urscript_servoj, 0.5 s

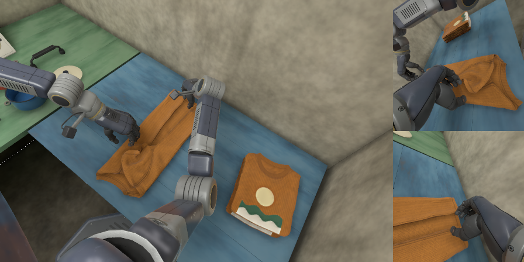R joints -2 51 -28 54 41 -64 -28, 637 23 850, 3 6 -100, 64 76 7, 31, tips 15 24 125, 21 70 125, 4 70 125, -13 71 122, -28 72 109. L joints 62 77 -113 121 65 -41 6, 353 94 861, -3 -2 -100, -50 87 0, 31, tips 15 -24 124, 21 -70 125, 4 -70 125, -13 -71 121, -28 -72 109. Torso joints 561. Base. Camera 138 -248 1531, 50 21 -84, 53 -84 11
servoj([-0.0281, 0.8869, -0.4849, 0.9389, 0.7143, -1.1147, -0.4955]) # right
rq_move(172) # right
set_thumb([0.015, 0.024, 0.125]) # right
set_index([0.021, 0.070, 0.125]) # right
set_middle([0.004, 0.070, 0.125]) # right
set_ring([-0.013, 0.071, 0.122]) # right
set_little([-0.028, 0.072, 0.109]) # right
servoj([1.0795, 1.3416, -1.9690, 2.1206, 1.1261, -0.7181, 0.1080]) # left
rq_move(172) # left
set_thumb([0.015, -0.024, 0.124]) # left
set_index([0.021, -0.070, 0.125]) # left
set_middle([0.004, -0.070, 0.125]) # left
set_ring([-0.013, -0.071, 0.121]) # left
set_little([-0.028, -0.072, 0.109]) # left
set_torso([0.561])
set_base([0.000, 0.000, 0.0000])

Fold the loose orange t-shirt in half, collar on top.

servoj([-0.0321, 0.8947, -0.4831, 0.9209, 0.7184, -1.1101, -0.5016]) # right
rq_move(171) # right
set_ring([-0.013, 0.071, 0.121]) # right
servoj([1.0773, 1.3428, -1.9690, 2.1110, 1.1382, -0.7136, 0.0970]) # left
set_ring([-0.012, -0.071, 0.121]) # left
set_little([-0.027, -0.072, 0.109]) # left
set_base([-0.052, -0.016, 0.0000])
